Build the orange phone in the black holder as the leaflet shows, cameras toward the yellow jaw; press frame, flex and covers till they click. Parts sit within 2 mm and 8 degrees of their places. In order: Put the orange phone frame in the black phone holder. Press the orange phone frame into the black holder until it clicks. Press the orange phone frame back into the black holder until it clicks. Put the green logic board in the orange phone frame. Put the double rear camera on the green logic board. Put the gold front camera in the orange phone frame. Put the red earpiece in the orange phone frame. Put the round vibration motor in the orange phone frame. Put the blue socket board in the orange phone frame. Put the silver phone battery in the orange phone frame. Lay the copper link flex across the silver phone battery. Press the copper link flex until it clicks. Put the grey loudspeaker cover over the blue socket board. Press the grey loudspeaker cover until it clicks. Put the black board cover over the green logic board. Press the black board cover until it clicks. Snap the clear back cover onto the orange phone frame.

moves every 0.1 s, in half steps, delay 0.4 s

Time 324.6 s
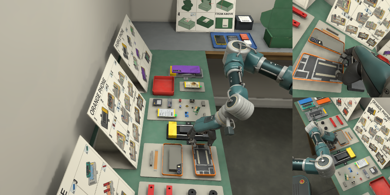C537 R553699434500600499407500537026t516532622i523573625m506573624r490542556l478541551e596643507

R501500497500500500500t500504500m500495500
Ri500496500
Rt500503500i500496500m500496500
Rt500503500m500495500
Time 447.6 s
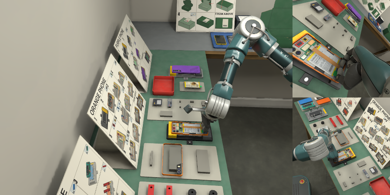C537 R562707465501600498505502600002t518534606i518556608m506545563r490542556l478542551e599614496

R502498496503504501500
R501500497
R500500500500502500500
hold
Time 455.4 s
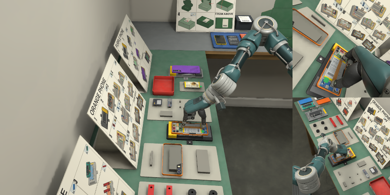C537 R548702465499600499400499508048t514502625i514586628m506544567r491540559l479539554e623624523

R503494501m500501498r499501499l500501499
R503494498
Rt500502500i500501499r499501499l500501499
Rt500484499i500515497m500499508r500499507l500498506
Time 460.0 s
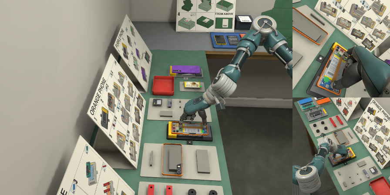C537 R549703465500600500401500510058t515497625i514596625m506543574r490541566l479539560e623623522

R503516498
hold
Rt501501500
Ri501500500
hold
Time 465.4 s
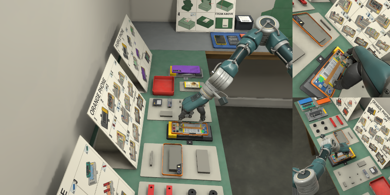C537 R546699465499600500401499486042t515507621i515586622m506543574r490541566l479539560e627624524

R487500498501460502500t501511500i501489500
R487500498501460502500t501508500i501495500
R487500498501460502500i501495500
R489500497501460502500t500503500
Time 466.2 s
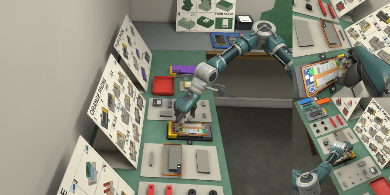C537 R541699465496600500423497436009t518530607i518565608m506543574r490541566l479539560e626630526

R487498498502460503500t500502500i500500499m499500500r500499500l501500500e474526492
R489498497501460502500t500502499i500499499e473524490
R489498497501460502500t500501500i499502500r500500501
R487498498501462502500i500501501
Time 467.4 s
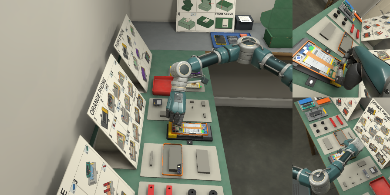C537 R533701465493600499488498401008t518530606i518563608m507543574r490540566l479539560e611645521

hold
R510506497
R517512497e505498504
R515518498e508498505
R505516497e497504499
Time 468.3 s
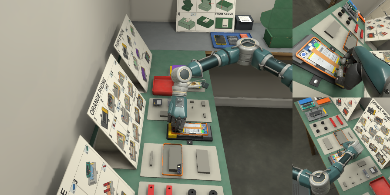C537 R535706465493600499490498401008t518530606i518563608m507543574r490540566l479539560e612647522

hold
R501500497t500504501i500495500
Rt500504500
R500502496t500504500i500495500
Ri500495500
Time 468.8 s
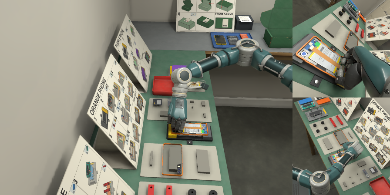C537 R535707465493600499490498401008t517531606i518563608m507543574r490540566l479539560e612648522

Rt500502500i500495500
R501500497t500498500i500499500
Rt501501498i501497498m500500499r500500499l500500499
Rt501504497i501495496m500500497r500500497l500500498
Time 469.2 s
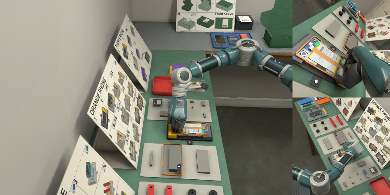C537 R535707465493600499490498401002t517534606i518559608m507543574r490540566l479539560e611648522

Rt501507497i501494496l500500497
Rm500500497r500500497
Rt501508497i502492496m500500497r500500497l501500497
Rm500500497r500500497
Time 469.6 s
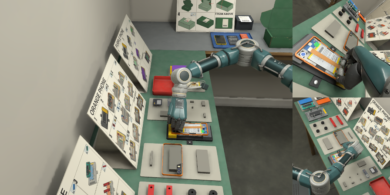C537 R535707465493600499490498400001t517534606i519557608m507543574r490540566l479539560e611648521

R501494497m500500497r500500497l501501498
R501486497m500500497r500500497l500500498
R503482501500504496500
R504484502498506492500m500500497r500501497l500500498
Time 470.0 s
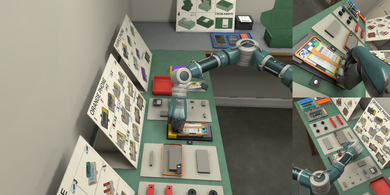C537 R535707465493600499490498400001t517534606i519557608m507544570r490540562l479539556e611648521

R502492503499506494500
R500496500
Rm500501498r499501499l500501499
hold
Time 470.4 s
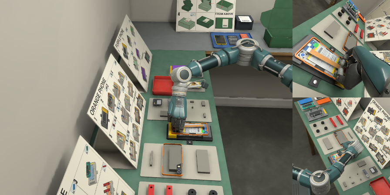C537 R535705465494600499489498401001t518534607i520557608m507544567r490540559l479539554e611647521

hold
R501504495500504504500r500501499l500501499
R501508495501506506500
R500512496
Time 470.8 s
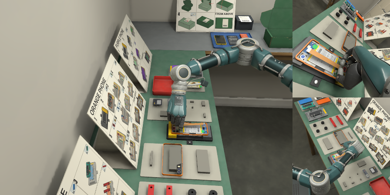C537 R535704466496600498487498401001t518534607i520556608m507544564r490541557l479540552e611647521

R500512496499502503500
hold
R502502499
hold
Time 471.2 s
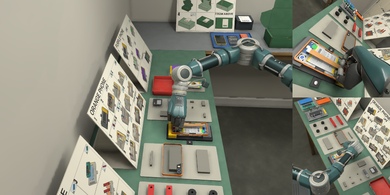C537 R535705466494600499485498401001t518534607i520556608m507545563r490542556l478541551e612647522

hold
hold
Rt500504498i500496498
Rt500500499i500499500
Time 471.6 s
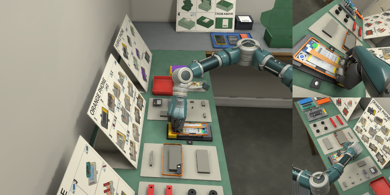C537 R535707465493600498484497401001t518534607i520556608m507545563r490542556l478541551e613648522

Rt500499500i500501500
Rt500498500i500502500
Rt500497501i500503500
Rt500499500i499504500m500499504r500500503l500500502
Rm500500506r500499504l500499503
Rm500500506r500498508l501498506
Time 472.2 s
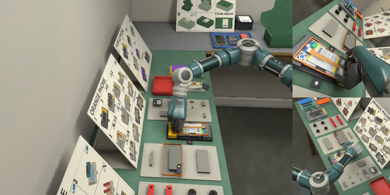C537 R535707465493600498484497401002t518534606i520557608m507545563r490542556l478541551e613648522

R501496497i499501500m499500506
R501488497m499499505l500500503
R501478497m500499504r500500502l500500502
R502464496m500500502r500500502l500500502
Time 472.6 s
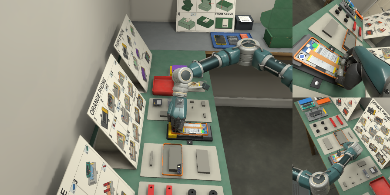C537 R535707465493600498484497401005t518532607i519561608m507544566r490542558l478541553e613648522

R502466496m500500501
R501480497
R502496499m500500501
hold
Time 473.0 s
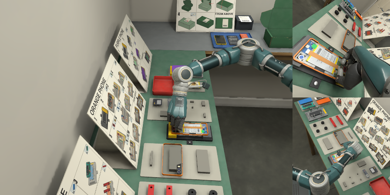C537 R535705465493600498484497401005t518532606i518562608m506543573r490540564l478540557e613647522

hold
R503518498503490501500t500498500i500502500e490504494
R503534498503480501500e486514492
R503536498e483516491
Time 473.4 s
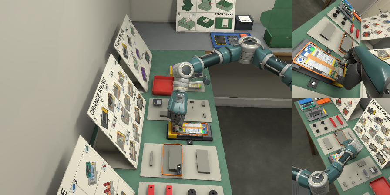C537 R535700465493600498484497401005t518532606i518562608m506543574r490540566l478539559e613646522

R501524497500494500500
R502510499
hold
hold
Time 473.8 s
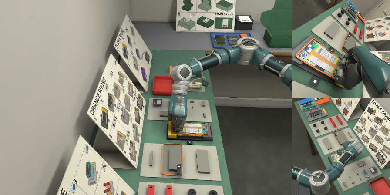C537 R535705465493600499492498400007t518531606i518563608m506543574r490540566l478539559e612646522

Rt500503500i500497499
Rt500505500i501494499
hold
Ri501495500
Ri500496500
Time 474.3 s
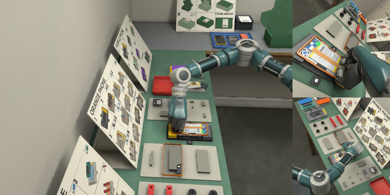C537 R535707465493600499493498400008t518531606i518564608m506543574r490540566l478539559e611648521

Rt500497500i500499500
Rt500501498i500497498m500500498r500500499
Rt501504496i501495496m500500497r500500497l501500497
R501498497t501508496i501492496m500500497
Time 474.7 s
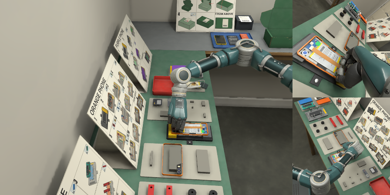C537 R535707466493600499493498400001t518535606i519558608m506543574r490540566l478539559e611648521

R501490497m500500497r500500497
R503480498500502500500t500507497m500500497r500500497l501500498
R510476506500510500500m500500497l500500498
R519480517500522500500m500500497r500500497l500500498
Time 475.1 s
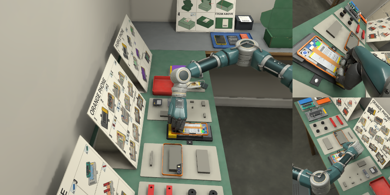C537 R535707466493600499493498400001t518534606i519557607m506543572r490540564l479539558e611648521

R531490528499538498500m500500497r500500497l500500498
R538496538496550498500
R543498542496558498500m500500497r500501497l500501498e585482538
R545498545499562498500e587478533
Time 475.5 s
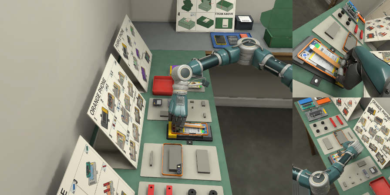C537 R536704466493600499488498401001t518534606i518557608m506543569r490540561l479539555e612647522

R545498545499562498500e585478526
R546500547499562498500m500501498r500501499l500501499
R546500547499564498500
R545500545499564498500
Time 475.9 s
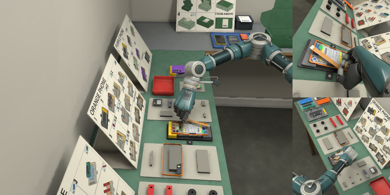C537 R543703475494600499455497411001t518534606i518557608m506543565r490540558l479540552e626644529

R545498545498564497500m500501499r499501499l500501499
R545498545498564497500
R545498545499564498500
R545500545499562498500
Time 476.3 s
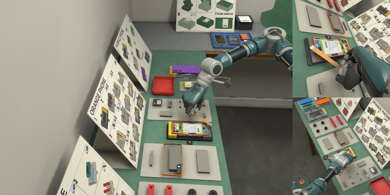C537 R552703485495600500421496438002t518534606i518557608m506544563r490541557l478541551e644640534

R542498543501558497500
R536502537501552497500
R527522526502540499500
R520542518502528499500
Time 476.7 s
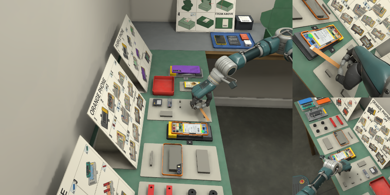C537 R561703494497600500403497478002t518534606i518557608m506545562r490542556l478542551e658642536

R512536509502514499500
R505514501
hold
hold
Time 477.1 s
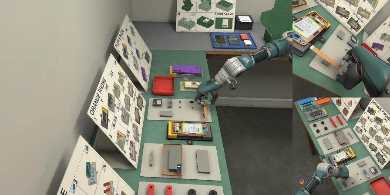C537 R568706501498600500401498510002t518534606i518557608m506545562r490542556l478542551e667646536

hold
hold
hold
hold
R499498498
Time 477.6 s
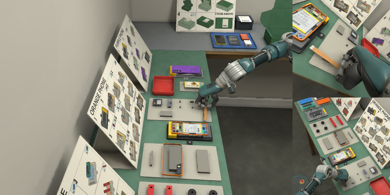C537 R569709502498600501401498514002t518534606i518557608m506545562r490542556l478542551e667647536

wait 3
R501502497504492500500
R498506497509484499500
R498508497508486498500
R499506498
R501504497
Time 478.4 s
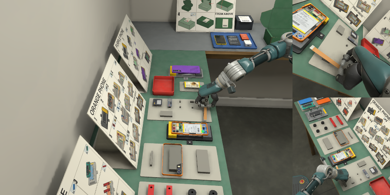C537 R568709503498600501401498513002t518534606i518557608m506545562r490542556l478542551e667647536

hold
hold
hold
Rt500504498i501496498
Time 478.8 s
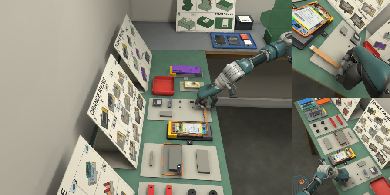C537 R568710503499600505400499506002t518534606i518557608m506545562r490542556l478542551e666647536

Rt501500500i500499500
Rt500499500i500501500
Rt500498500i500502500
Rt500497500i500503500
Rt499496500i499506500m500499504r500500503l500498503
Rt499498500m500498507r500499503
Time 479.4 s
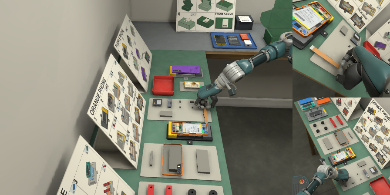C537 R568710503499600505400499506002t518534606i519557608m506545562r490542556l478542551e666647536

Rm500499508r500498507l501498506
Rm500499507l501500504
Rm500500505l501500503
R501494497m500500502r500500502l500500502
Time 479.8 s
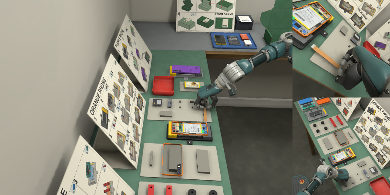C537 R568710503499600505400499506007t518531606i518560608m506545563r490542556l478542551e666647536

R501488497m500500502r500500502
R501482497l500500502
R501480497r500500502
R501482497
